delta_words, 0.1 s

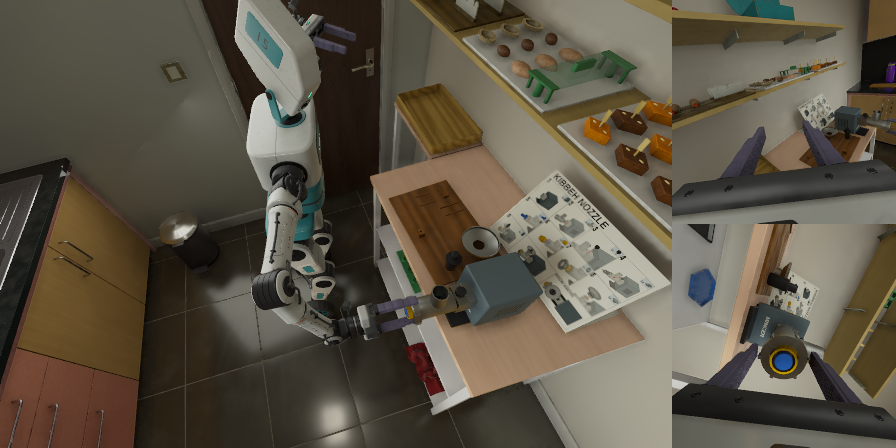R 142 967 336, 98 -4 22, -8 -98 20, 95. L -15 552 1138, 89 17 -42, -43 6 -90, 69. Base. Camera 1075, -8 82 57, 100 10 0

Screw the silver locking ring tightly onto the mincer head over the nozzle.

R right 0 tipnear 26 cw 1 tipright 6 B500500500
